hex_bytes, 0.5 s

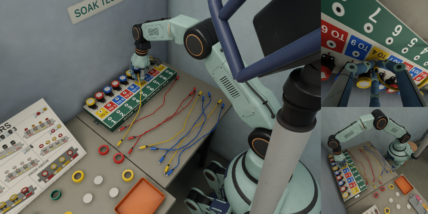R -129 722 816, -17 98 -7, -62 -16 -77, 4, tips 0 -8 145, 9 8 144, -9 7 144. Base. Camera 781, -2 76 65, 100 3 0

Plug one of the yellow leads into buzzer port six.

7DC8167EF800800800D57800800800800800800800800800800800800
